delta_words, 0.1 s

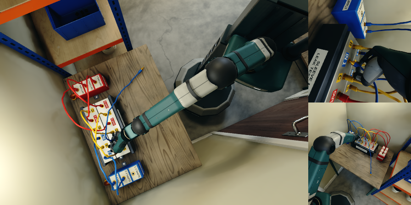R -219 902 -74, -70 69 19, -23 4 -97, 0, tips 18 35 106, 18 56 109, 7 45 62. Base. Camera 1032, -1 99 12, 100 1 0

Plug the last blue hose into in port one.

R left 6 down 4 near 2 tipaway 0 close 1t503526482i506475480m500500500 B500500500
